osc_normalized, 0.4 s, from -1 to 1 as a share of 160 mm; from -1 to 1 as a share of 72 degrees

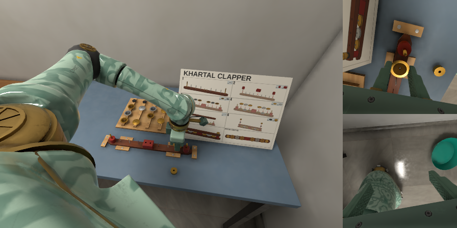R 47 -493 764, -1 0 -100, -72 -69 1, 110. L 388 273 872, 1 1 -100, -83 -56 -1, 32. Base. Head 43 46. Camera 116 55 1401, 51 48 -72, 68 -73 0

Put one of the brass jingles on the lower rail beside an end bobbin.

[0.000, 0.000, 0.000, 0.000, 0.000, 0.000, -1.00, 0.002, -0.002, -0.161, 0.000, 0.000, 0.000, 1.00, 0.000, 0.000, 0.000, 0.000, 0.000]
